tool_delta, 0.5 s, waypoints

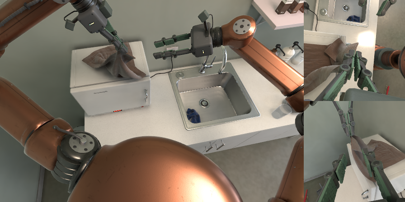R 30 440 472, -92 37 12, 7 -13 99, 40. L -110 440 479, 42 91 2, 5 0 -100, 2. Camera 1951, 0 87 50, 100 0 0

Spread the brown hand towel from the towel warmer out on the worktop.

R488499573486500466500 L500500500500500500498
